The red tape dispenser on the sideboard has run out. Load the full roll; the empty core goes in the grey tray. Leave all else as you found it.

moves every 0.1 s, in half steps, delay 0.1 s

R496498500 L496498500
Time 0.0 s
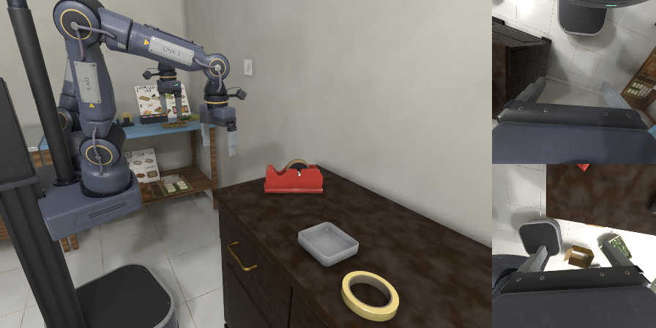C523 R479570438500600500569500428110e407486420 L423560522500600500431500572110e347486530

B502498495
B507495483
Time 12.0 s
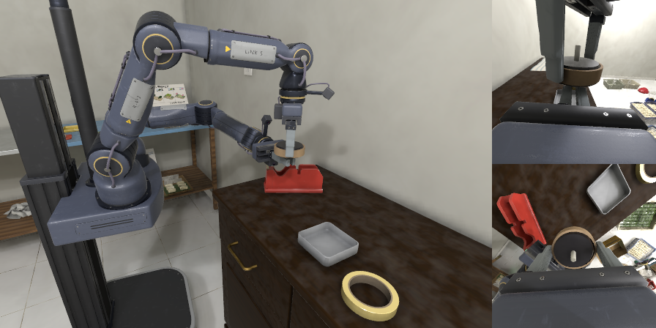C523 R529565422500600499485499401082e453497403 L530573419543501410410500457007e457561533

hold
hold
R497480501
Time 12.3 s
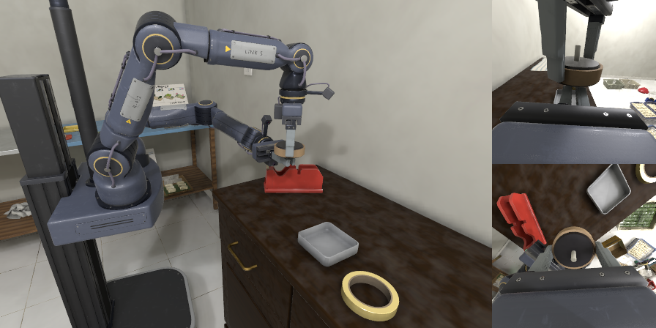C523 R529565422500600499485500401080e453497403 L530573419543501409409500457007e457561533

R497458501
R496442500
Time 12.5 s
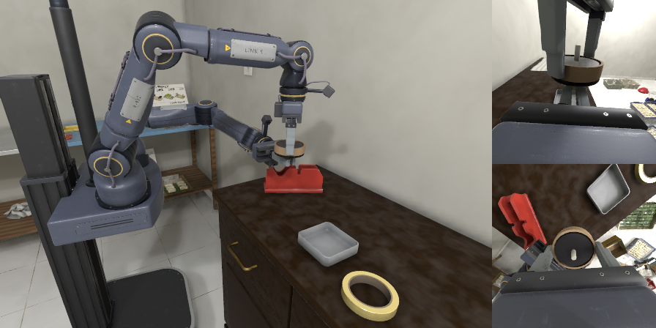C523 R529561422500600500485500401081e453497403 L530573419543501409409500457007e457561533

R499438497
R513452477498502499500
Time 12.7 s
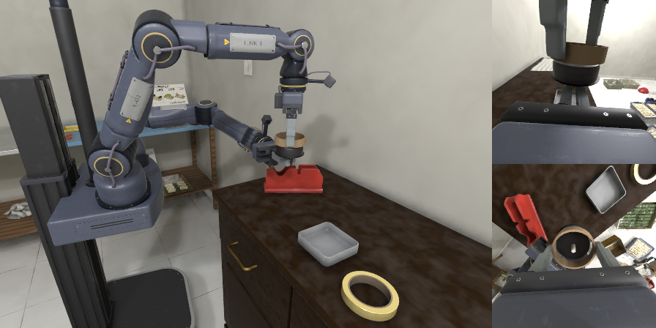C523 R529555422501600500485500401081e452496403 L530573419543501410410500457007e457561533

R527472452500504500500
R541494426500506500500
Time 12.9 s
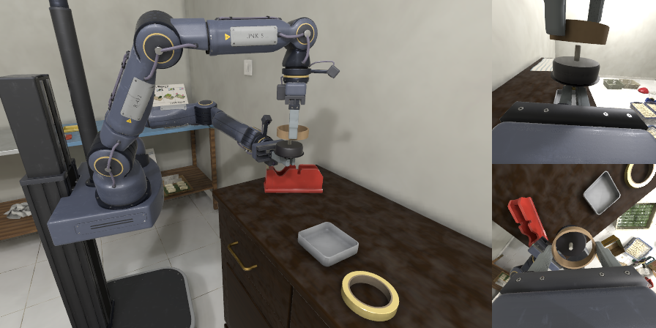C523 R532551417501600499483499401081e454498403 L530573419543500410410500457007e457561533

R547510415500506500500
R545532421500506500500
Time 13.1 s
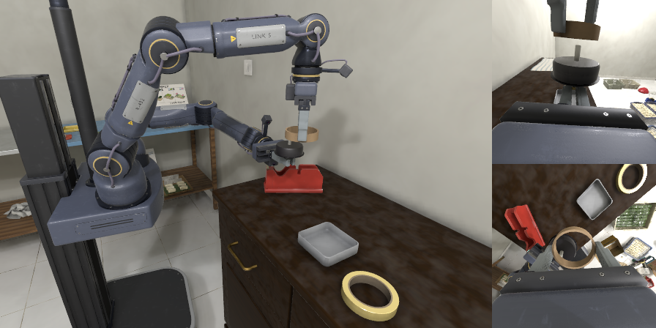C523 R537552408500600500481500402080e459501402 L530573419543501410410500457007e457561533

R538552435499506497500
R527576452499506497500
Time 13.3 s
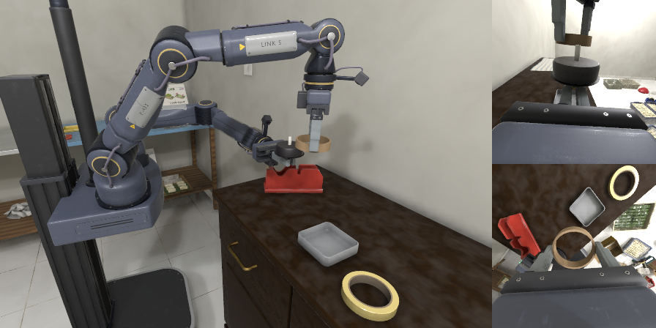C523 R542558400500600500479500402080e463505401 L530573419543501410410500457007e457561533

R519592462500506500500e524532477
R517602468500506500500e524534475
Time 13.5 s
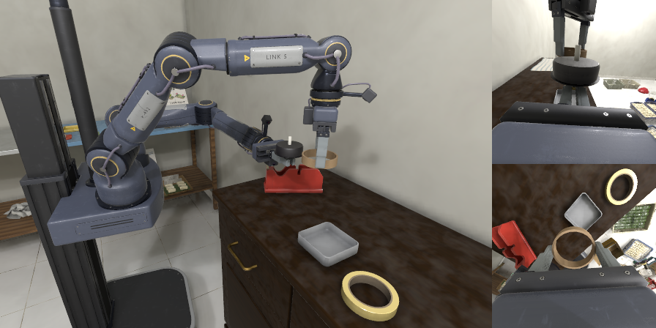C523 R544565397500600500477500403080e464506400 L530573419543501410410500457007e457561533

R516606470501506498500e525536480
R515606472499504497500
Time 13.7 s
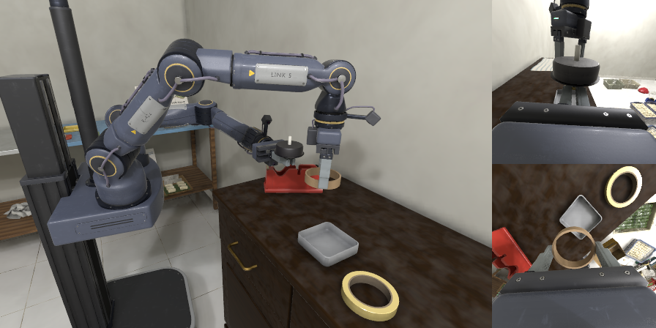C523 R546577394500600500475500403080e466510397 L530573419543501410410500457007e457561533

R515602472498504499500
R513588477500504500500
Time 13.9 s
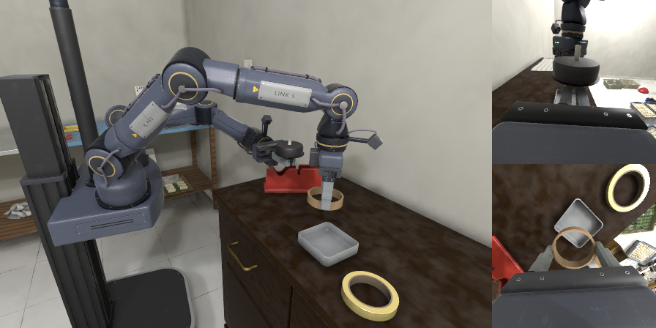C523 R548591389500600499473499404080e471516395 L530573419543501410410500457007e457561533

R510572480501504498500
R505548487
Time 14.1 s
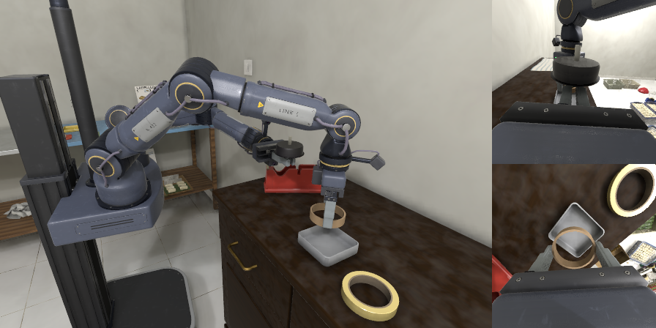C523 R549597388500600500472500404080e472518394 L530573419543501410410500457007e457561533

R501528492500502500500
R500512496500502500500
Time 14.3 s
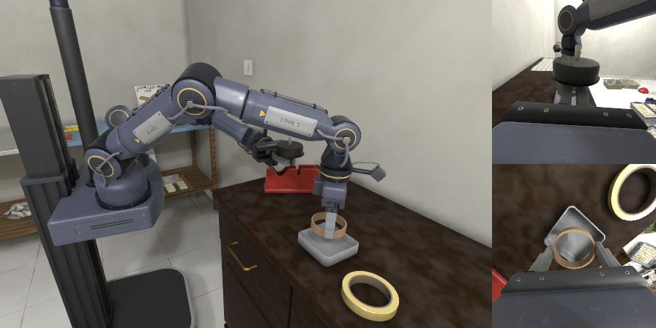C523 R550602386501600500471500404080e474521393 L530573419543501410410500457007e457561533

R498502499
hold
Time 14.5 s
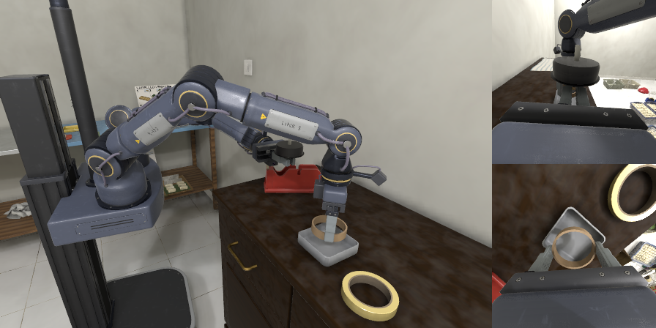C523 R550604386501600500471500404080e474522393 L530573419543501410410500457007e457561533

hold
hold
R497514503
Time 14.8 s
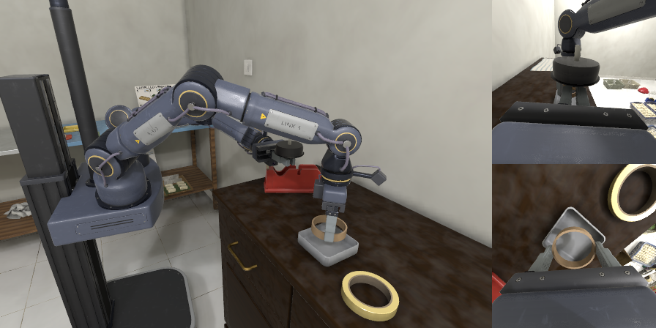C523 R550603386501600500471500404080e474522393 L530573419543501410410500457007e457561533

R497532503500498500500
R497544503
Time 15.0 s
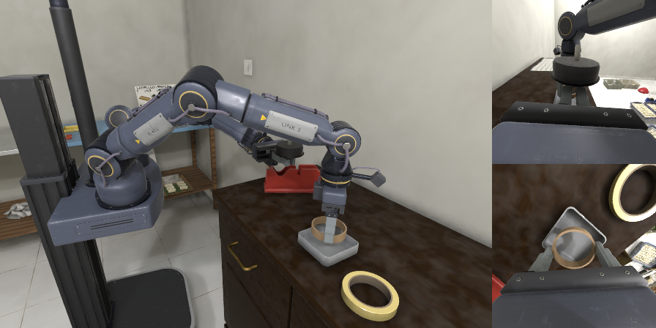C523 R550607386500600500471500404080e475523393 L530573419543501410410500457007e457561533

R497542501
R497532501
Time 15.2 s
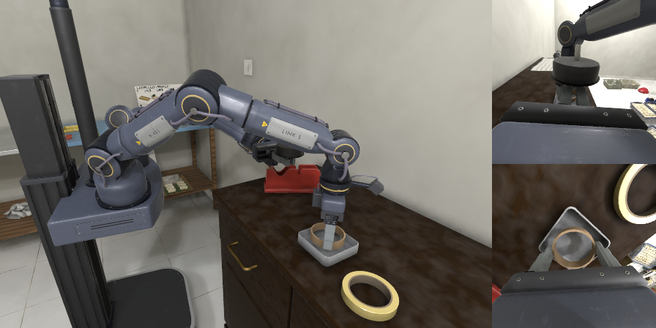C523 R550611386500600500472500404080e476524393 L530573419543501410410500457007e457561533

R497518501500500500510
R497508501500500500508
